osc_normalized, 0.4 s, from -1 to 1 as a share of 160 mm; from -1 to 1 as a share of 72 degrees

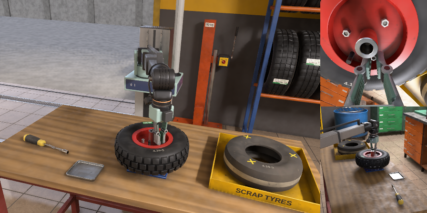R 850 272 128, 0 0 -100, -74 67 0, 9. Base. Camera 1614 427 586, -90 -19 -39, -23 97 5

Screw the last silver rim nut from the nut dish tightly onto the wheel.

[0.000, 0.000, 0.012, 0.000, 0.000, 0.038, 0.50, 0.000, 0.000, 0.000]
